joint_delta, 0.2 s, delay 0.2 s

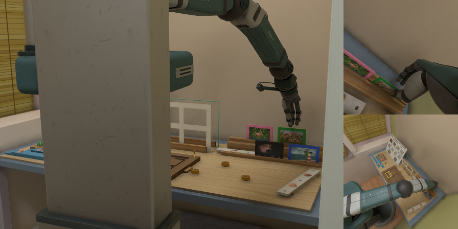R joints 22 81 49 13 -10, 761 -269 938, -2 -10 -99, 97 -23 0, 22, tips 15 29 124, 21 65 125, 4 65 125. Torso joints 847. Base. Camera -751 -404 1259, 91 37 -19, 37 -93 -1

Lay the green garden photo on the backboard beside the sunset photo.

R499525474500497501t500500500 B500500500
